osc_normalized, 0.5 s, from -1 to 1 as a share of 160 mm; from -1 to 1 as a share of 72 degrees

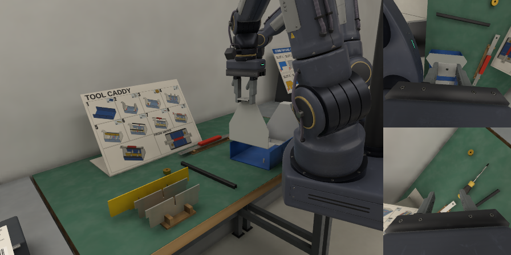R 480 -323 1070, 48 -14 -87, -75 -58 -32, 58. L 315 20 1082, 1 -1 -100, 98 -18 1, 40. Base. Camera -2 778 1253, 55 -78 -30, -83 -55 -6

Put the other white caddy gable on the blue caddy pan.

[0.000, 0.000, 0.000, 0.000, 0.000, 0.000, -0.05, -0.043, 0.009, -0.065, -0.007, -0.016, -0.001, 0.46, 0.000, 0.000, 0.000]
